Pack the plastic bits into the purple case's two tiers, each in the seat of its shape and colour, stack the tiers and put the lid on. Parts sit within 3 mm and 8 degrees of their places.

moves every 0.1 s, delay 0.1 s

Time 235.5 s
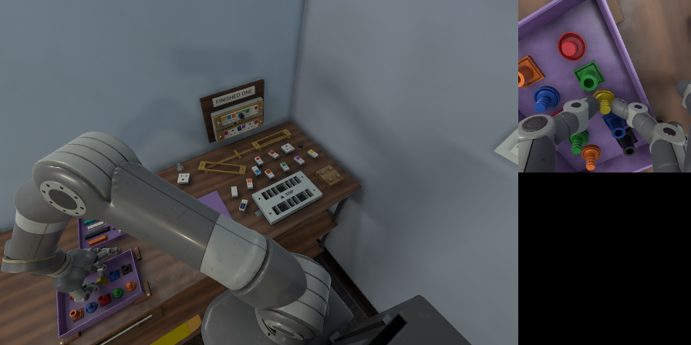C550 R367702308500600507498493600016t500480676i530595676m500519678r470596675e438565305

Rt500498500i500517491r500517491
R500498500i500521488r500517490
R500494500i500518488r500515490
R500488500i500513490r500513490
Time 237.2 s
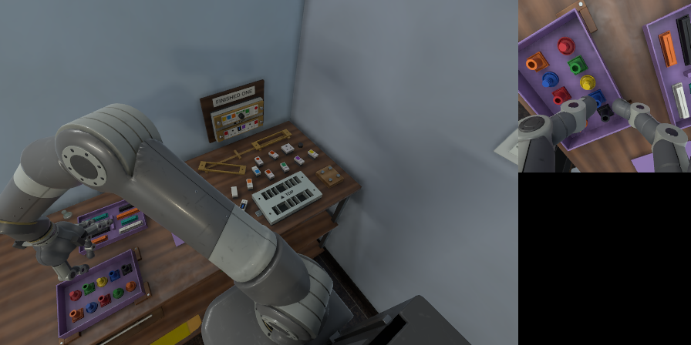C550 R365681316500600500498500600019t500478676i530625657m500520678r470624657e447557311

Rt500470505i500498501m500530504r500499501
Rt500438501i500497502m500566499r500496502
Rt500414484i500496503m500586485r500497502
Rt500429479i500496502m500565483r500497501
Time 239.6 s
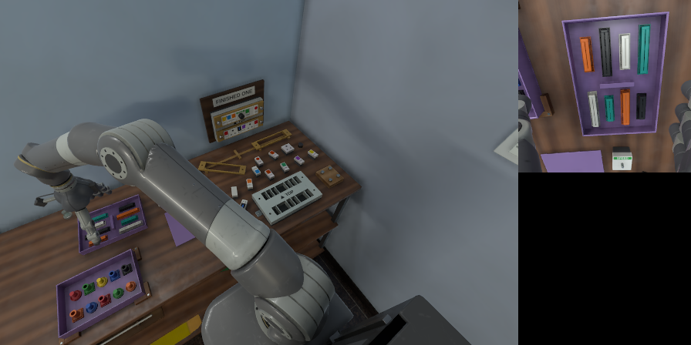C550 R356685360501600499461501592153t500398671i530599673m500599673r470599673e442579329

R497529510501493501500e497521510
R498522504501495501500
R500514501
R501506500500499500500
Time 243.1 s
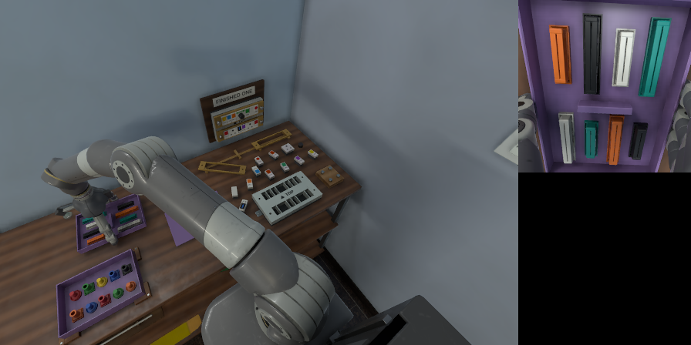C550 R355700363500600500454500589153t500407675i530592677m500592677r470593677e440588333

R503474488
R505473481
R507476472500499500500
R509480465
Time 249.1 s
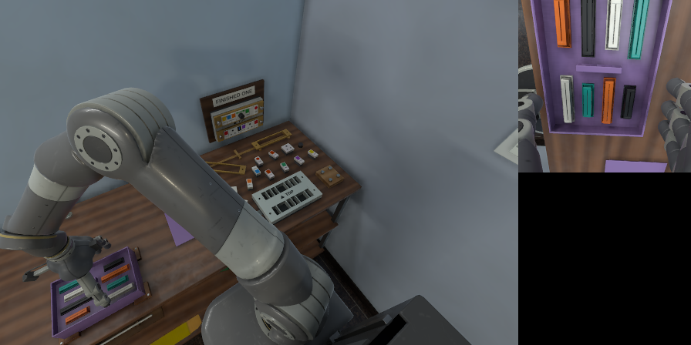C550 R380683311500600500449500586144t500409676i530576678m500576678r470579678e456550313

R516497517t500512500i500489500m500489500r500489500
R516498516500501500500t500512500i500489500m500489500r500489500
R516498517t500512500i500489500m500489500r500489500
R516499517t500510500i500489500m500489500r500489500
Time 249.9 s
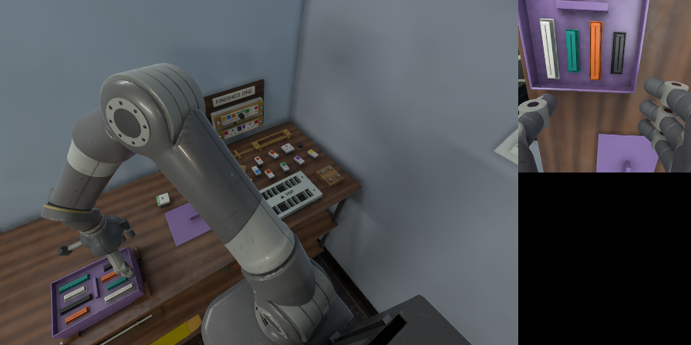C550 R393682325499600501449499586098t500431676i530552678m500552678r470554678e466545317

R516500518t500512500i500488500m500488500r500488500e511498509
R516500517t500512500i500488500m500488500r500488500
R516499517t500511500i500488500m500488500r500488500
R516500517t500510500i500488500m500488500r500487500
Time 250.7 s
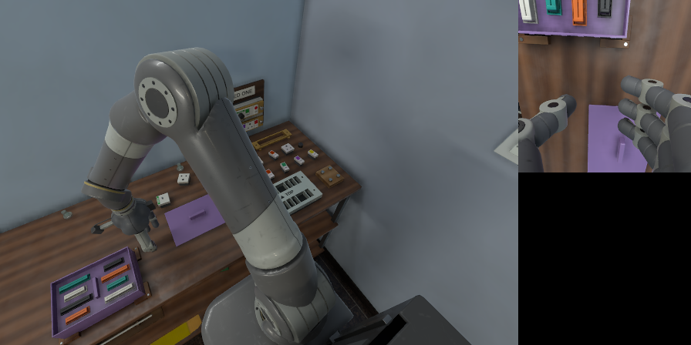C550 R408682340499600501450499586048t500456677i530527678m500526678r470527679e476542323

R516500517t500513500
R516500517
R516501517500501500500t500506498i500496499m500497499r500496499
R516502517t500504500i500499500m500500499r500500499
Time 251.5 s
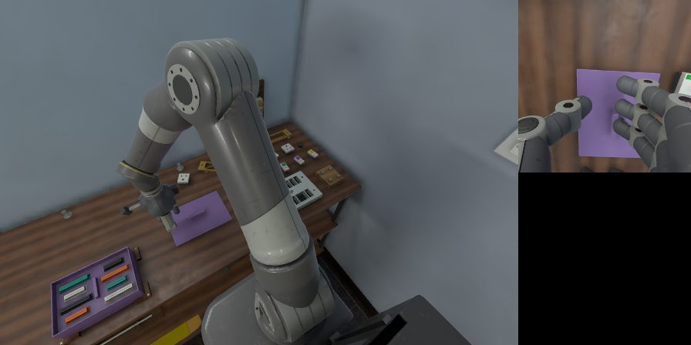C550 R422683355499600501450498587023t500476674i530521677m500521677r470521677e484541327

R515504517i500503501
R515505516r500502500e509503510
R515506516
R516507516
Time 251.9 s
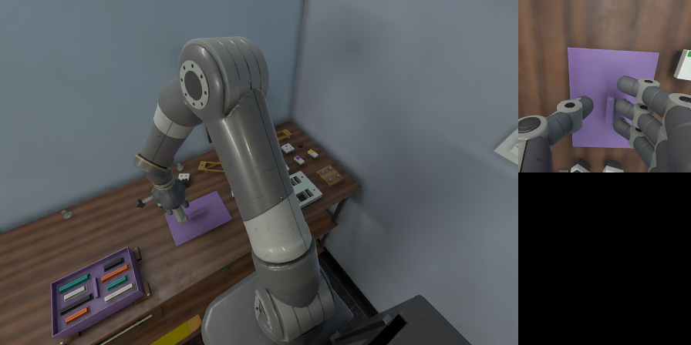C550 R429685362499600501450498587027t500474676i530524678m500524678r470524678e488542331

R515509516
R513511514
R511512512
R508513508
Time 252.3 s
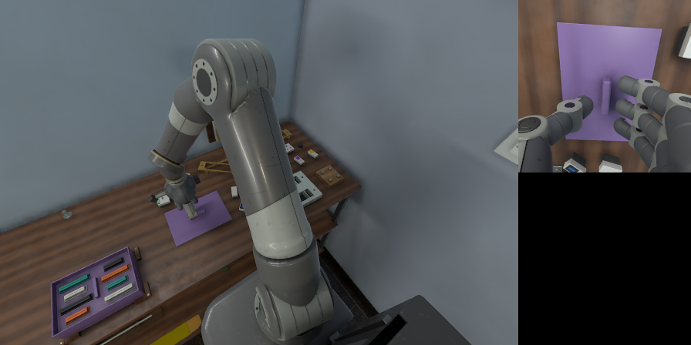C550 R435689368499600501450498587027t500474676i530524678m500524678r470524678e489545335

R504512505
R502509502
hold
R500501500
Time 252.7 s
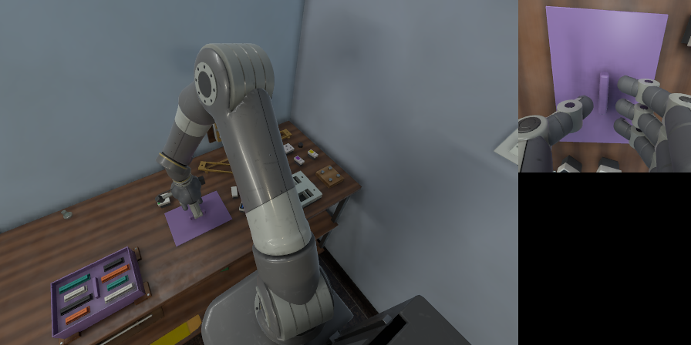C550 R437694370499600501450499587027t500474676i530524678m500524678r470524678e489547337

hold
hold
R500507500
R500513500
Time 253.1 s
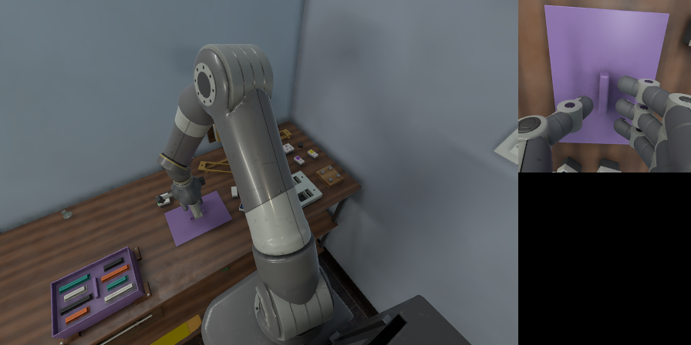C550 R437694370499600502450498587027t500474676i530524678m500524678r470524678e488547338

R500516500
R501514500
R500510500
R500507500
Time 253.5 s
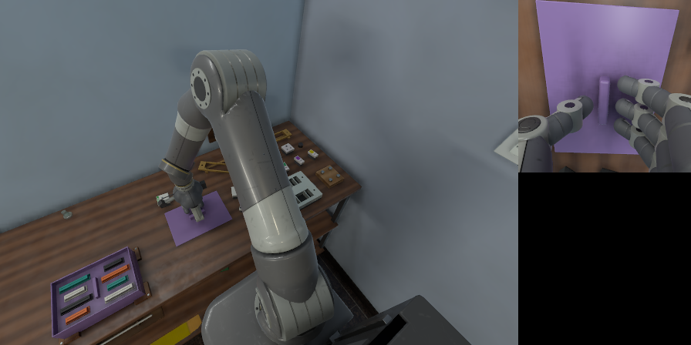C550 R437701370499600501450498587027t500474676i530524678m500524678r470524678e485551340

R500504500
hold
hold
Rt500504500i500495500m500496500r500496500
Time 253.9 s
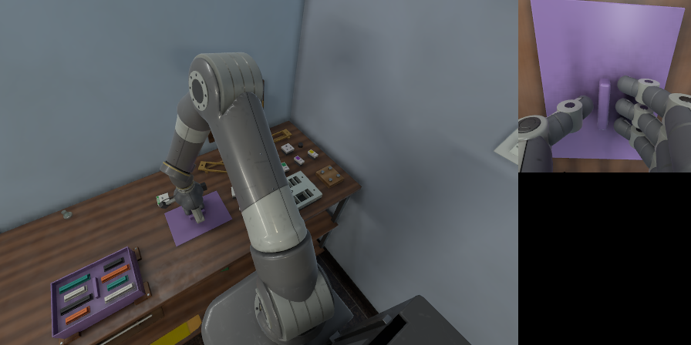C550 R437702370499600502450498587027t500474676i530524678m500524678r470524678e485551341

Rt500505500m500495500r500495500
Rt500505500i500494500m500495500r500495500
Rt500505500i500494500m500495500r500495500
Rt500505500i500495500m500495500r500495500
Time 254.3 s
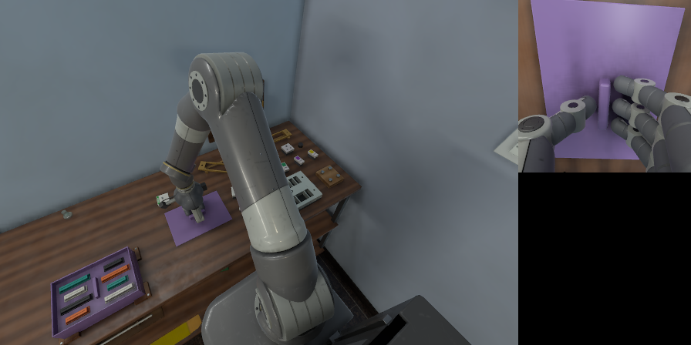C550 R437702370499600502450498587017t500479676i530518678m500519678r470519678e485551341

Rt500505500i500494500m500495500r500495500
Rt500505500i500494500m500494500r500495500
Rt500499500i500499500m500494500r500495500
Rt500502499i500498499m500499499r500499499
Rt500506498i500496498m500498499r500498499
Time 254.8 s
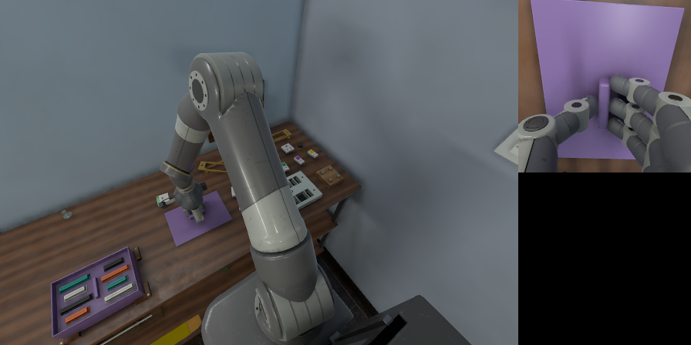C550 R437702370499600502450498587011t500480676i530514679m500514679r470514678e485551341

Rt500512496i500494498m500497498r500497498
Rt500514495i500493498m500494498r500495498
hold
Ri500492497r500494498
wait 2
R500497500
R500493500
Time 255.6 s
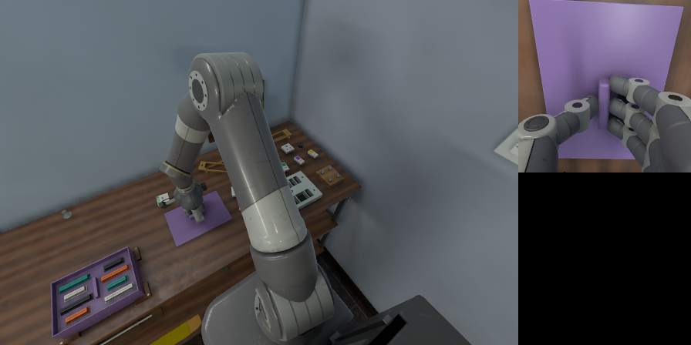C550 R437702370499600502450498587009t500482676i530513679m500514678r470514678e485551340

R500488500
R500484500
R499479498
R496475496
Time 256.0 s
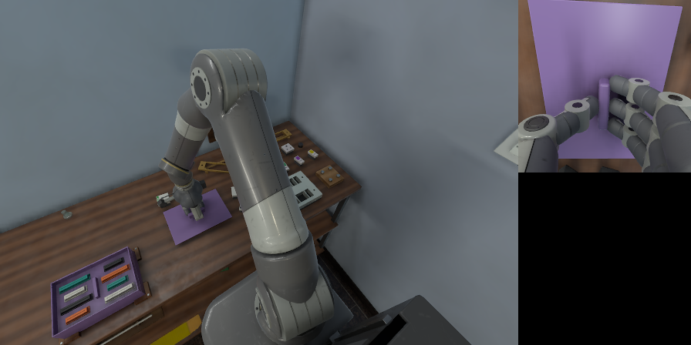C550 R437697370499600502450498587009t500482676i530513679m500514678r470514678e487547337

R492471492
R488469487
R482471480500500500500
R476474474
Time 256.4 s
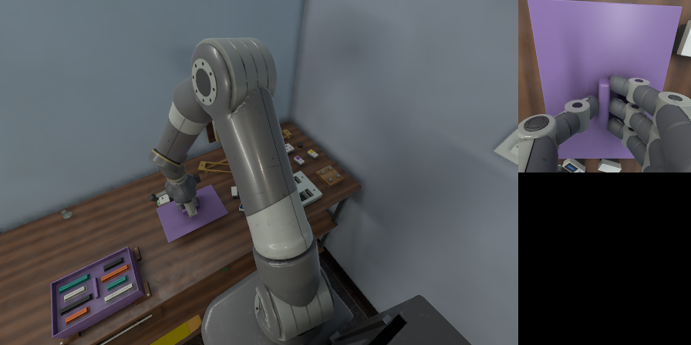C550 R432684366499600502450498587009t500482676i530513679m500514678r470514678e489540329

R472478470e495492484
R471483469
R470488468
R469491467
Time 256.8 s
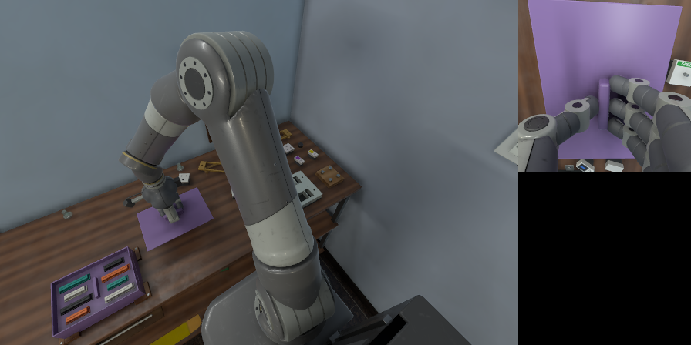C550 R420675353499600502450498587009t500482676i530513679m500514678r470514678e485538322

R468494467
R469496467
R469498466500499500500
R469499466
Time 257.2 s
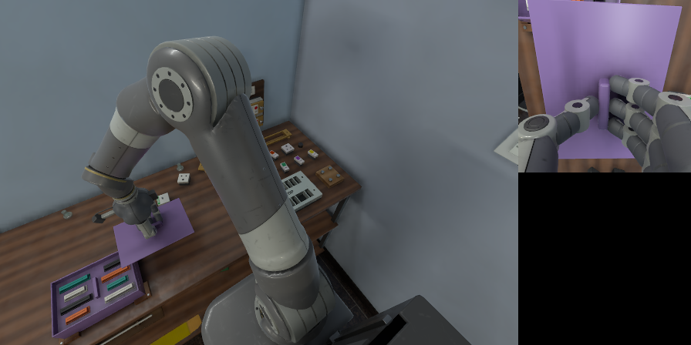C550 R406673338499600502450498587009t500482676i530513679m500514678r470514678e477539318

R469499467
R469499467
R468499466
R469500466e479510494
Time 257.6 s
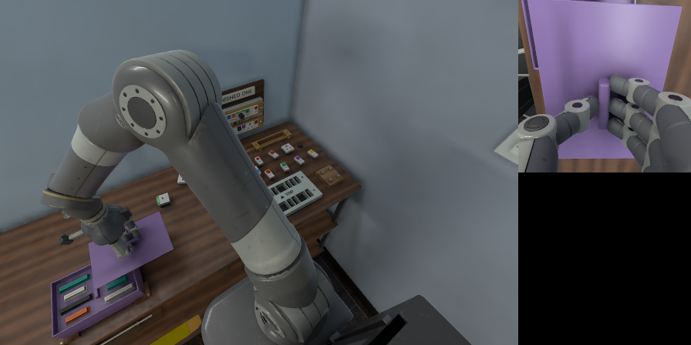C550 R392673323500600502450498586009t500482676i530513679m500514678r470514678e467542314

R469501467
R470503468
R472505470500499501500
R476507474
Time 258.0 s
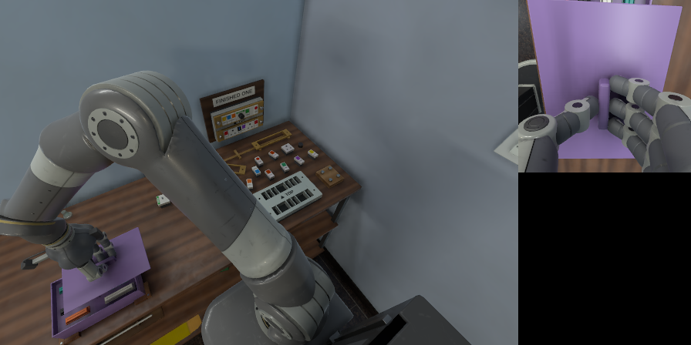C550 R378675309500600502450498586009t500482676i530513679m500514678r470514678e457548311

R483509481
R489510488
R494510493
R497508497
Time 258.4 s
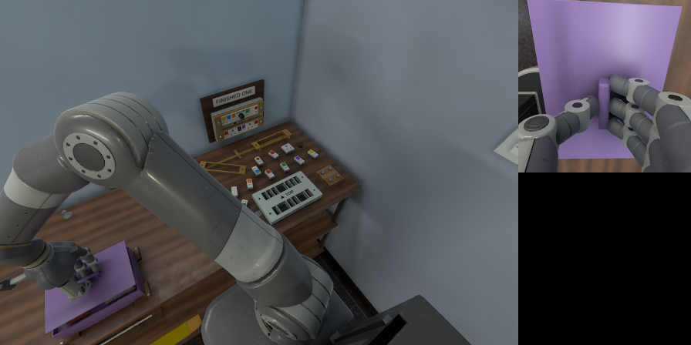C550 R371679301499600502449498586009t500482676i530513679m500514678r470514678e451552308

R499504499
hold
hold
hold
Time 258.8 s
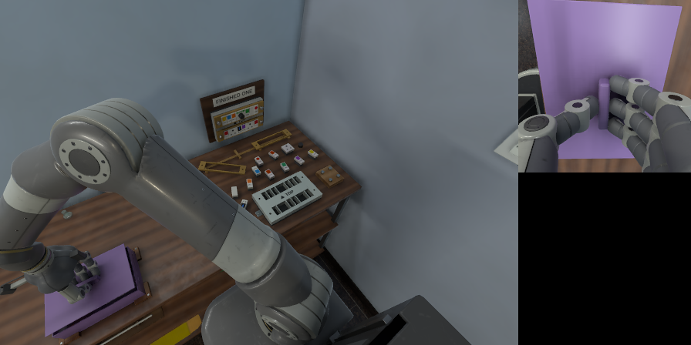C550 R371681301499600502449498586009t500482676i530513679m500514678r470514678e450553309

R500504500
R501509500501501501500
R501512500502501501500
R501511500
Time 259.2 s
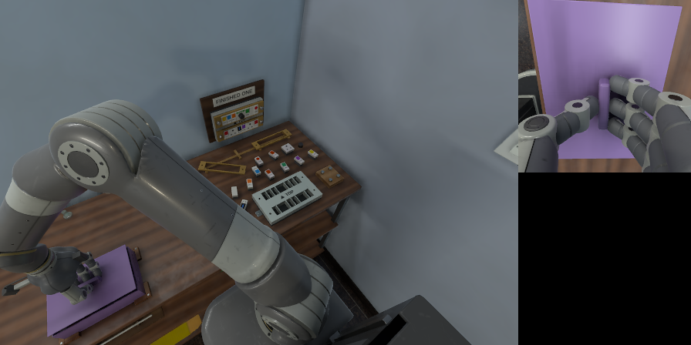C550 R371684301498600503450496586009t500482676i530513679m500514678r470514678e449554308

R501508500
R500505501
R500502500
R500501500i500494497m500493497r500493497
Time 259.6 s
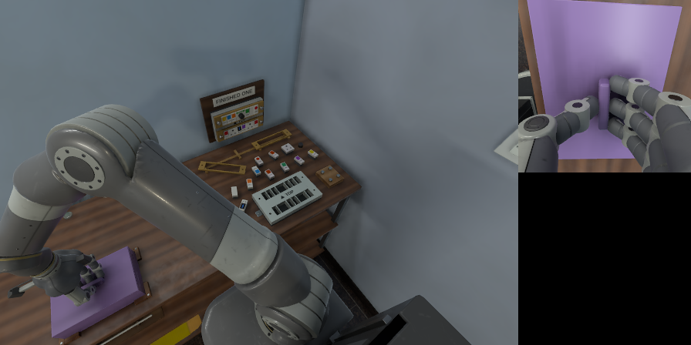C550 R370687301498600504450496586009t500482676i530513679m500514678r470514678e448555308

hold
R501501500
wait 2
R500500500
Rt500509496i500495498m500495498r500495498
Rt500503499i500498500m500498500r500498500
Rt500499500i500501500m500501500r500501500
Rt500498500i500502500m500502500r500502500
Rt500497500i500503500m500503500r500503500
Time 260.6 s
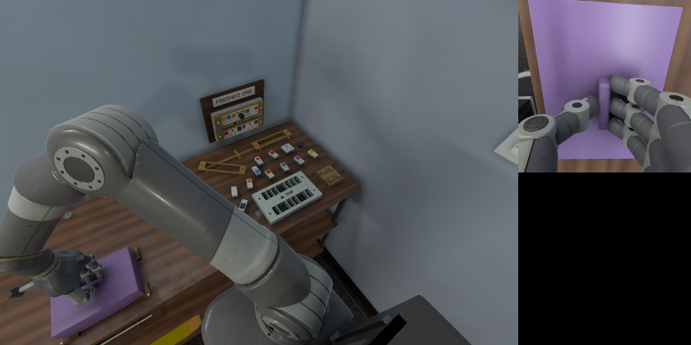C550 R371687301498600504450496586012t500481676i530516678m500516678r470516678e448555308

Rt500496500i500504500m500504500r500504500
Rt500495500i500505500m500505500r500504500
Rt500497500
Rt500499500r500502500
hold
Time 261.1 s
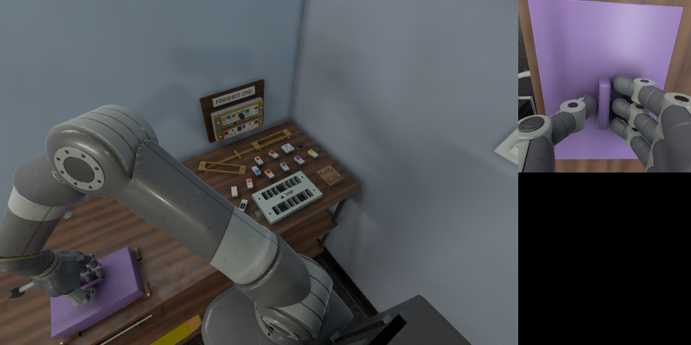C550 R371687301498600504450496586021t500477676i530521678m500521678r470520678e448555308

hold
hold
R500493500
R501484500
R501475500
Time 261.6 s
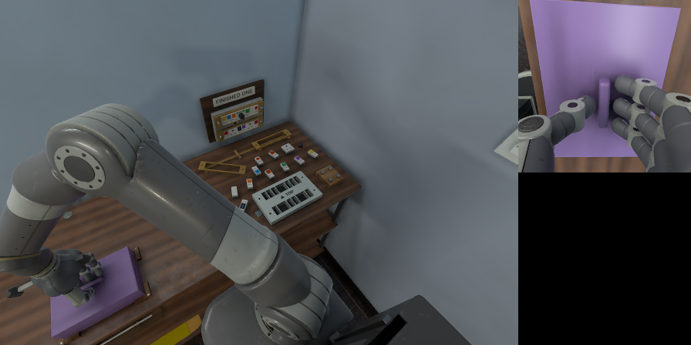C550 R371684301498600504450496586021t500477676i530521678m500521678r470521678e449553307

R502469500t500497500i500504500m500503500r500504500e515486499
R503461499t500488500i500512500m500512500r500512500e519482498
R508457498t500486500i500514500m500514500r500514500e523479495
R517463496500501500500e526478493
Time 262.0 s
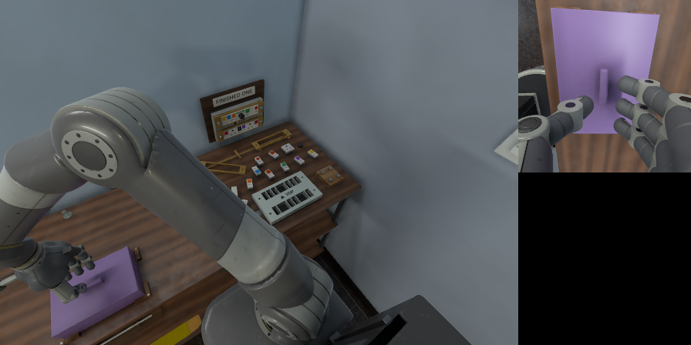C550 R373668301497600504450495586037t500469676i530530679m500530679r470529678e457546306

R524476494r500506500
R524490495
R519500496
R510504498
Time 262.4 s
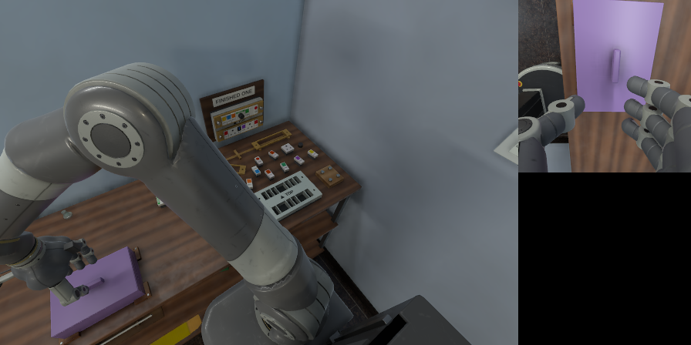C550 R382662298497600504450495587049t500463676i530535679m500535679r470535678e466538303

R503502500
R500500500
hold
hold
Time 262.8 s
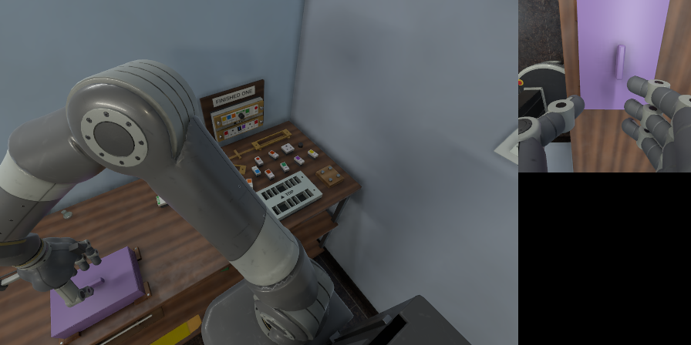C550 R383662298497600504450495587050t500463676i530535679m500535679r470535678e467538303

hold
hold
hold
hold
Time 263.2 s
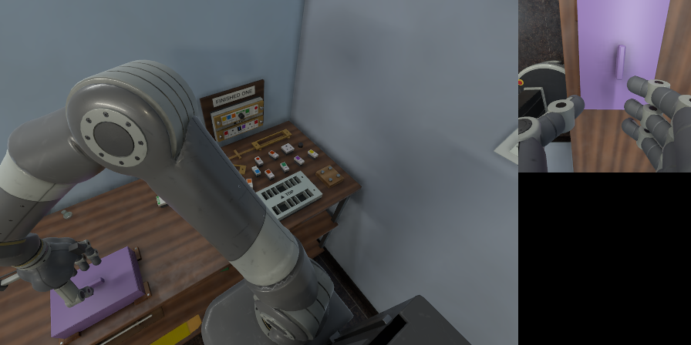C550 R383662298498600504450495587050t500463676i530535679m500535679r470535678e467538303

done
